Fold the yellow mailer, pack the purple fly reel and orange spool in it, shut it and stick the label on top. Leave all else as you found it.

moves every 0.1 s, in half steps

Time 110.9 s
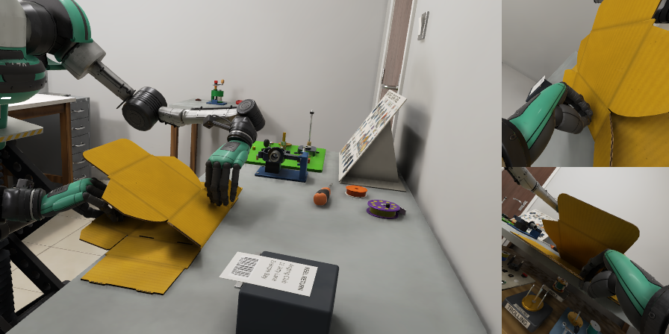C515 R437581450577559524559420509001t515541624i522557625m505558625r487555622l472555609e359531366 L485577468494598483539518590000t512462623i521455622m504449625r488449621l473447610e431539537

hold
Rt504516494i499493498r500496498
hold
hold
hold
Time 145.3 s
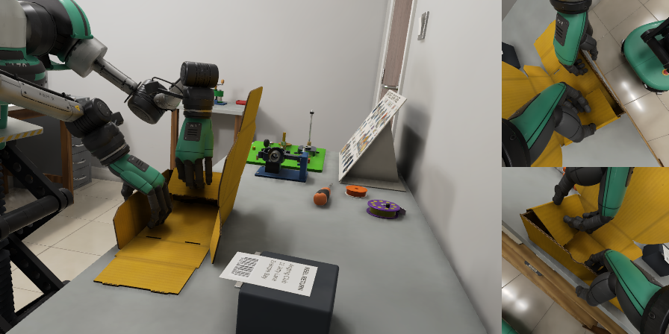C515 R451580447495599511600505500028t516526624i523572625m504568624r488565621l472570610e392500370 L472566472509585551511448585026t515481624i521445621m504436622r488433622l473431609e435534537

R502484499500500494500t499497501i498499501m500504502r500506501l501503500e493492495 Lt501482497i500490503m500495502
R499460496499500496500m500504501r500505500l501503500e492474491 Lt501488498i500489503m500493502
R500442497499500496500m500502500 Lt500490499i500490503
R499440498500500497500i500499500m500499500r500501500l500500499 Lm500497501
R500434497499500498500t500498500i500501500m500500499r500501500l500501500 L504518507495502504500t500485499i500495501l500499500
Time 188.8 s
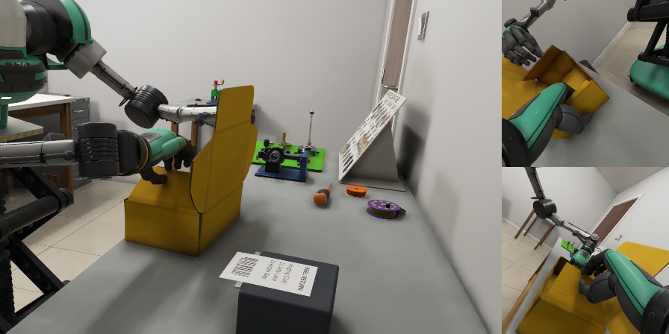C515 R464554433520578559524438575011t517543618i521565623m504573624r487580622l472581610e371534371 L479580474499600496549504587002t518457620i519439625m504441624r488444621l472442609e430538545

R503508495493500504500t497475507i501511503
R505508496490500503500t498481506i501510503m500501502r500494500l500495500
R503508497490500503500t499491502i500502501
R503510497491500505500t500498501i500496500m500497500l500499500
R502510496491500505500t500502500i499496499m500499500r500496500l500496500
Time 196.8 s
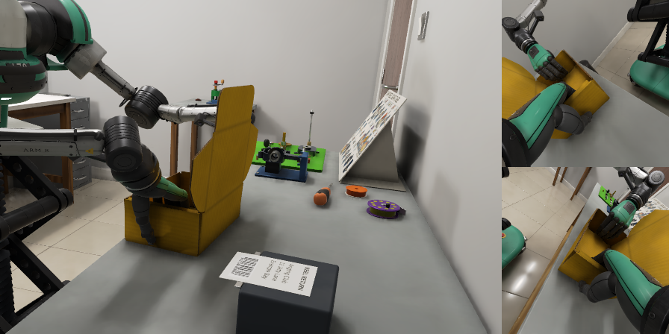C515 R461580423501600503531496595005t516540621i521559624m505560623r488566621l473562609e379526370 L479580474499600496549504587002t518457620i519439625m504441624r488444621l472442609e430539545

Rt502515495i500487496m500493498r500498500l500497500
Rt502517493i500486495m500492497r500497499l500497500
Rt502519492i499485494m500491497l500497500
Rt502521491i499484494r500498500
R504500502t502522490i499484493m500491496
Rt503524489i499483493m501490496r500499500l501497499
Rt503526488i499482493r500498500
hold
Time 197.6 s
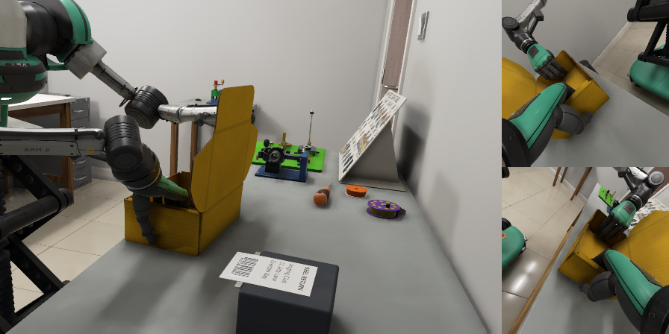C515 R461579423502600503531496595003t515539623i522557625m505558625r488561621l472558609e379526370 L479580474499600496549504587002t518457620i519439625m504441624r488444621l472442609e430539545

R503502500t503528486i499481492m500489495r500498500
R501506502500494500500t503529485i497481491r500497499
R501512502500482500500
R506518500501474502500
R501526502500472503500
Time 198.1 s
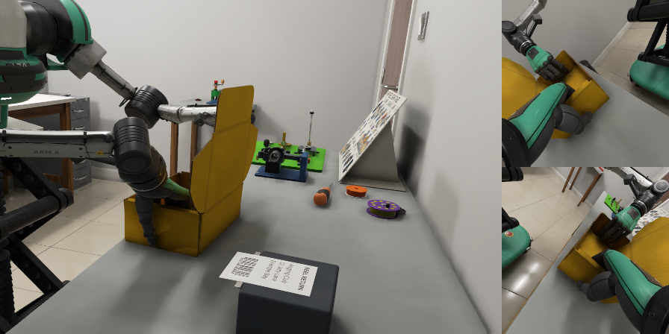C515 R462580423502600504519496598002t519538623i528556625m504555624r488558620l473556609e381526372 L479580474499600496549504587002t518457620i519439625m504441624r488444621l472442609e430539545

R497524500500476503500 L501526504
R494518500t500533483i492483492m500494497r500499500 L501522504
R494512500 L501516504503500503500
R496504501e500492497 L501510504501502502500
R498502501498498501500t502530484i497480491m501492496r500499500 L500508503
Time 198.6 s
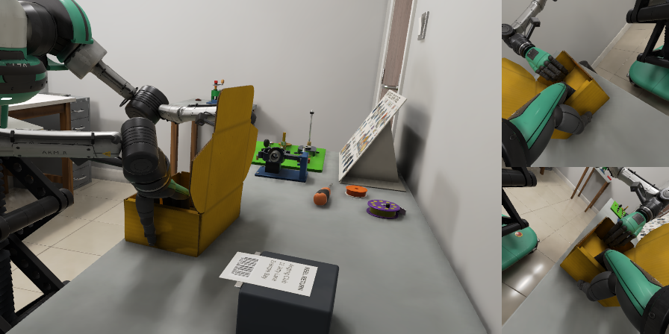C515 R462580423501600504511496599002t518540622i522559625m503556624r488557620l473556609e383526373 L479580474498600496550504586002t518457621i518439625m504441624r488444621l472442609e430538545

R500502503
hold
hold
hold
B502500500
B507500500
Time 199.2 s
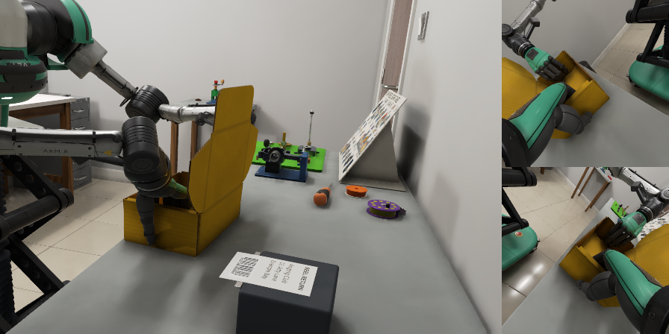C515 R462580423501600504511496599002t521539623i527558625m504555624r488556620l473556609e384525373 L479580474498600496550504586002t517457621i518439625m504441624r488444621l472442609e430538545

Rt499530484i493481491r500499500 B515500500
B523501500
B530501499
Ri499479491r500499500 B533501499
B533500500
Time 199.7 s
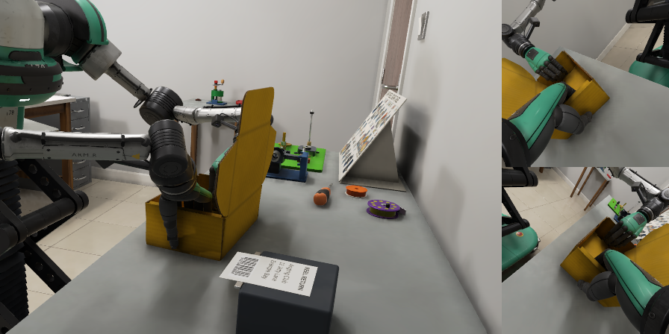C515 R474580421501600504510496599002t518540622i518558625m504556624r488555620l473556609e396525370 L491580471498600496551504586002t518457621i519439625m504441624r488444621l472442609e442538542

Rt501529485i502478490 B532500500
B528501500
Ri504477490r500499500 B523501499
B516501500
hold
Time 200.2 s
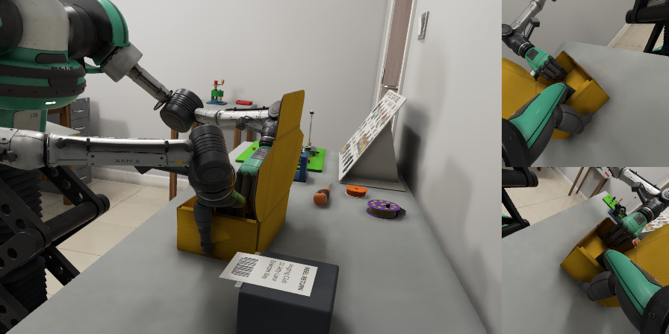C515 R487580417501600504510496599002t518540622i517558625m504556624r488554620l473556609e409525367 L504580468498600496551504586002t518457621i519439625m504441624r488444621l472442609e456538539

Rt499529485i502478490r500499500
hold
Ri501479490
Rt497529485i498482492r500499500
hold
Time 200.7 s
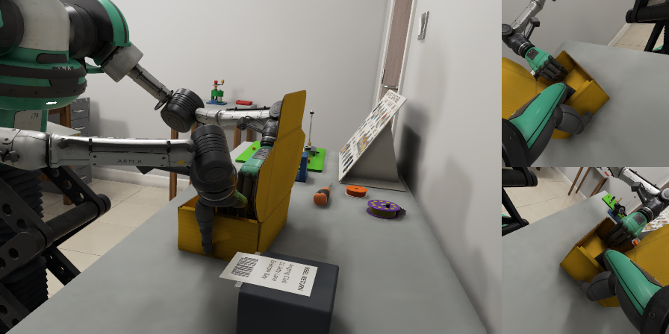C515 R487580418501600504511496599002t519540622i519558625m504555624r488554620l473556609e409525367 L504580468498600496550504586002t518457621i518439625m504441624r488444621l472442609e456538539

Ri501479491
Rt497529485i497482493r500499500
Rt496529485i496484493r500499500
hold
Ri498481491r500498499
R503500500500500500500 L502502499502500499500
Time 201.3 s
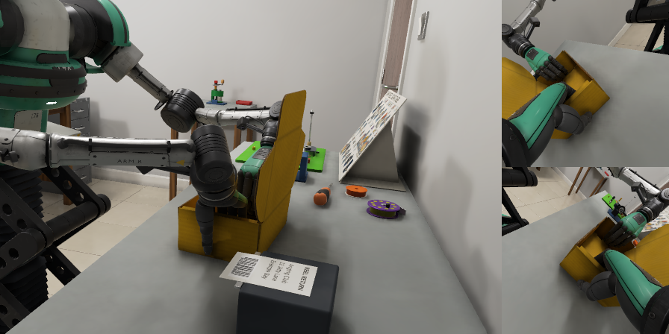C515 R487580417501600504511496599002t519540622i521559625m504556624r488553620l473556609e409525367 L504580468498600496550504586002t518457621i518439625m504441624r488444621l472442609e456538539

L502508499506500498500
L500514497509502495500
R500500500 L499518498510502494500
L500522500512500495500t502474486i501520492m500507497
L500522500
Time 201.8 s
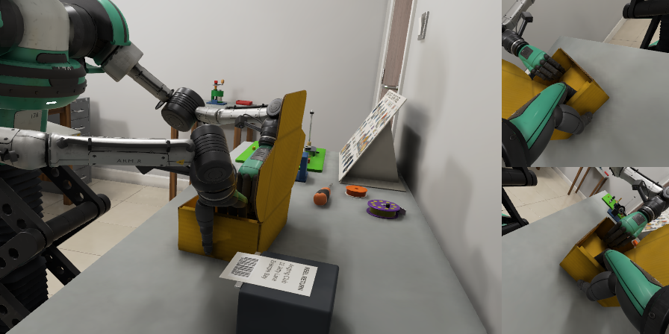C515 R487580417501600504511496599002t519540622i522558625m504555624r488553620l473556609e409525367 L505580468503600503552496586002t518458621i518439625m504442624r488445621l472442609e457537538

hold
Rt496528485m501491495r500499500
hold
Lt501478489i502518493m501505498
L501522502t500482492i502515494m501504498
L501524502t500485494i501513495m501503499r500501500
Lt499487495i500512496m500502499
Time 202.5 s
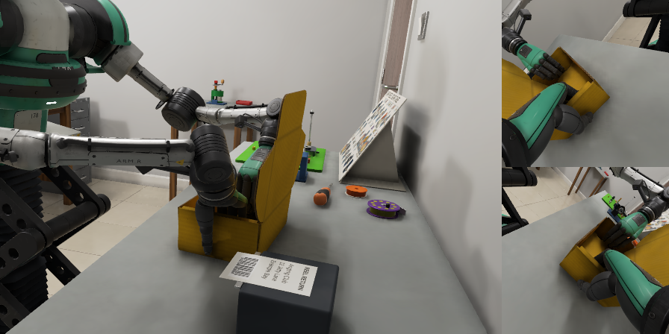C515 R487580417501600504511496599002t519540622i522558625m504555624r488553620l473556609e409525367 L505580468503600504551495586003t519459621i521440625m505442623r488445621l472442609e457537538

L500524503t499488496i500511497m500502500
L500524503t498489496i500510497m500501500
Lt498490496
Li499509497
Lt499490497
Rt497518492i499488495m500494497 L500514503t499494498i500505499
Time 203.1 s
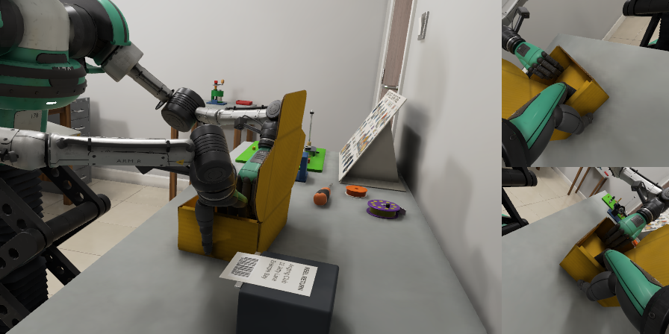C515 R487579417501600504511496599002t519540622i522559625m504556624r488553621l473556609e409525367 L505581468503600504551495586004t518460622i521440625m504442624r488445621l472442609e457538538

Rt499503499i500498499m500499499r500499500 L500508503t500499500i500501500m500501500
Rt500499500i500501500m500501500r500501500l500501500 L500504503t500501500i500499500m500499500r500499500l500499500
Rt500498500i500501500m500501500r500502500l500502500 Lt500501500i500498500m500498500r500498500l500498500
Rt499498500i500502500m500502500r500503500l500503500 Lt500502500i500498500m500497500r500497500l500497500
Rt499498500i500502500m500502500r500503500l500503500 Lt500502500i500497500m500497500r500496500l500497500
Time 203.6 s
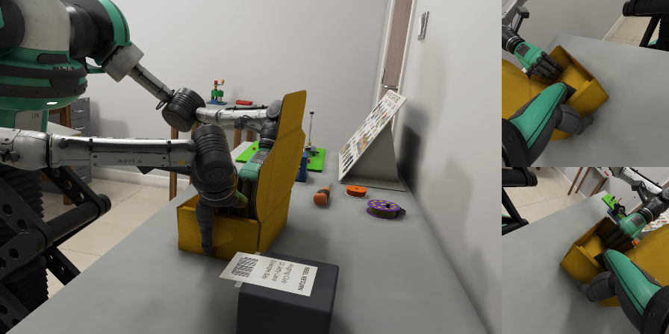C515 R487580417501600504511496599008t520537623i522562626m504558624r488555621l473558609e409525367 L505581468503600505551495586008t518462622i521438625m504440624r488443621l472439609e457538538

Rt498492501i500507500m500508501r500509500l500508500 L500502503t500503500i500495500m500497500r500496500l500496500
Rt497492501i500507500m500508501r500510501l500509500
Rt497493501i499504500r500509501 Li501495501
R497500500t497496501i499500500l499504500
hold
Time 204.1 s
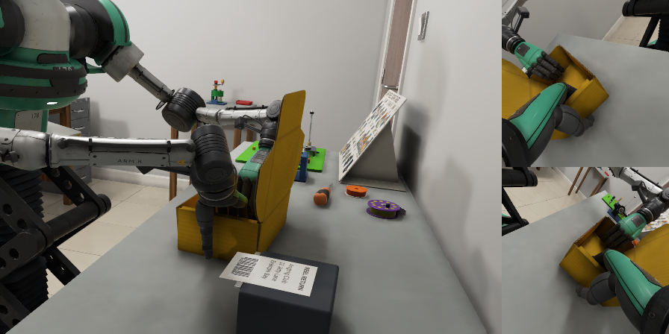C515 R487580417501600504511496599024t516528624i521567626m504566625r488566622l473568609e409525367 L505581468502600505551495586014t518465622i522434625m504437624r488440621l472436609e457537538

hold
hold
R500474500498504501500 L500476503498496501500
R500448500498508501500 L500448503496492501500
R500436500497512500500 L500432503496492501500
